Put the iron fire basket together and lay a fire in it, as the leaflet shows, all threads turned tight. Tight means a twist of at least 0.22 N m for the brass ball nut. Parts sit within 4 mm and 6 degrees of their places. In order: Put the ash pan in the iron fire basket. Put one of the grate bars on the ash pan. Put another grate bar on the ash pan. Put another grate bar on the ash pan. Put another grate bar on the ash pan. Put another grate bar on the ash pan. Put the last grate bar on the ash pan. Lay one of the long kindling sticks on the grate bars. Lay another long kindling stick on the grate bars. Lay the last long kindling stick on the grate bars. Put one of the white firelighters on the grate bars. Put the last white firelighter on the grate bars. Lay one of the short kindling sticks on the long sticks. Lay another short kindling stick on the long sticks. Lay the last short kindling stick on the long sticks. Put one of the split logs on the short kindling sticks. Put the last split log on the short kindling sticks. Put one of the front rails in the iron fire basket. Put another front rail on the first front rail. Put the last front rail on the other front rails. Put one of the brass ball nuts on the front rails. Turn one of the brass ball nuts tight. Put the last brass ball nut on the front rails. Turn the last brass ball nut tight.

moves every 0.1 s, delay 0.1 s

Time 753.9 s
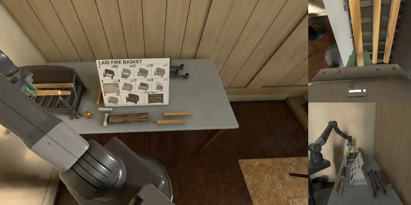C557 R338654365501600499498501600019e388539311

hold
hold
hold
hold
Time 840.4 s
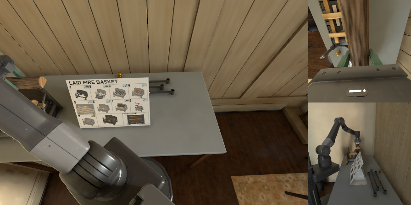C557 R331635359500600500497500600055e390533303

R460523457
R461524458
R463522461
R471516470
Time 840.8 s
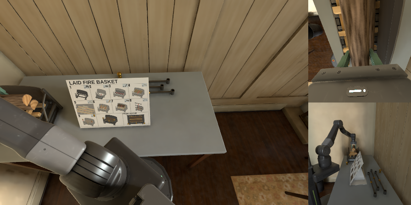C557 R314645341500600500498500600055e379540295

R481510480
R492504490
hold
R501498500
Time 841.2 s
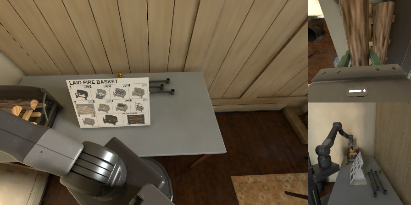C557 R306650333500600500498500600055e375543293

hold
R501500501
R502510502
R502522504500500501500
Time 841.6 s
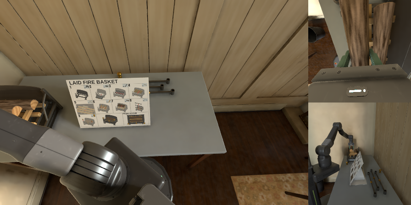C557 R306652333500600500498500600055e374544293

R502529504500500502500
R502529503
R502522501
R502514500
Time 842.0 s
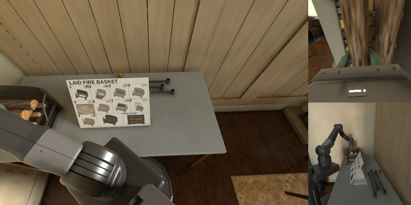C557 R307664335498600499498500600055e371550295

R501505500
hold
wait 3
R502499501
R503499501
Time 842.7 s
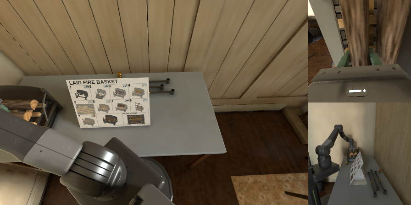C557 R306666335498600500498500600055e370551296

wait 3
R501499500500500500510
R501499500500500500509
hold
R501498500
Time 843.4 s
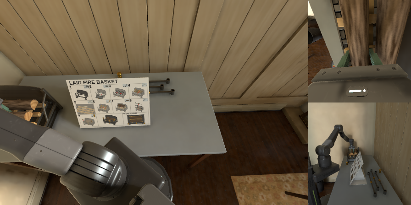C557 R307666335498600500498500600055e370551296

hold
hold
hold
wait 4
R501486500
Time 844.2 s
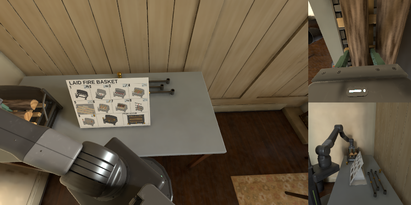C557 R307666335498600500498500600064e370551296

R502471500
R505456503
R511451508
R524456519
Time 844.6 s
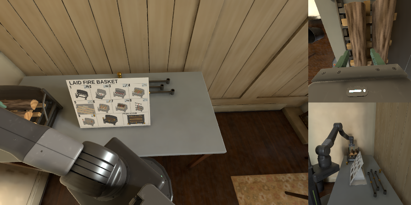C557 R309650337498600500498500600064e377542295

R537467530
R546477538
R550483541500500500464
R552485542
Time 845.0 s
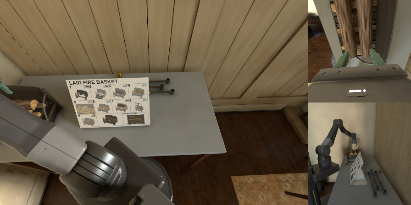C557 R327639351498600500498500600064e389532301

R551484542
R551484541
R551485541
R551485541
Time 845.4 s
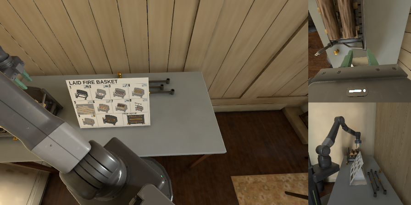C557 R348633369497600499498500600028e401527309

R551485541
R552487540501500499500
R553491538
R555501532
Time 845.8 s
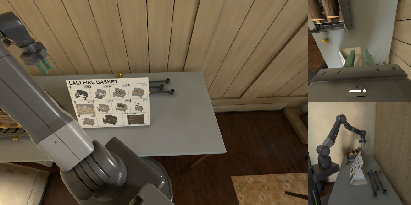C557 R370628387498600500498500600028e412525316

R558512524500500499500
R560521517
R560526512
R559528511
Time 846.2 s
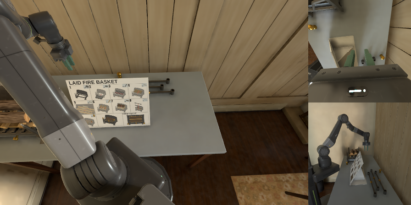C557 R396636396499600500498500600028e421525323

R559528511
R559528511
R559528510
R559528510
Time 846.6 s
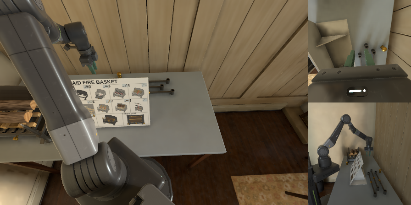C557 R421648401499600500498500600028e430528332

R559528510
R559527511
R559527511
R557527510
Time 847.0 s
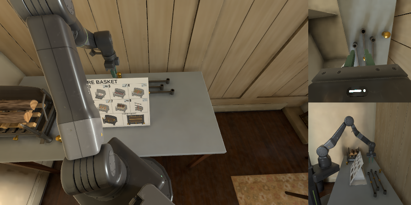C557 R446661406499600500498500600028e442535342

R553525510
R541519507
R528513505501500499500
R514506501
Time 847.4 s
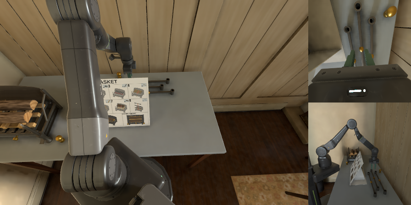C557 R464670410499600500498500600028e451542349

hold
hold
hold
hold
hold
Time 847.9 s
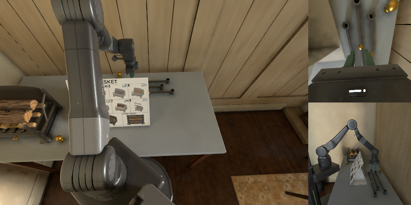C557 R466670410500600501498499600028e452542349

R499499499
R499499498
R499499498
hold
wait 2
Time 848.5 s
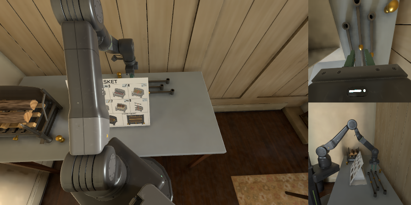C557 R465670410500600501498499600028e452542349

R500513500
R499528501
R499539502499500499500
R499541502
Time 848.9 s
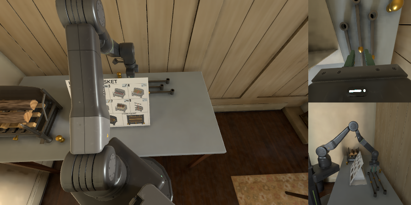C557 R465680410500600500498500600028e451549355

R499537500
R500529499
R500523499
R500520499
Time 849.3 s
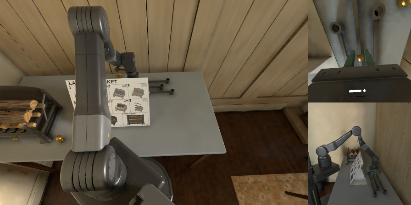C557 R465695411500600499498501600028e451559361

R500511499
R500503499
hold
R500499499501500500472
hold
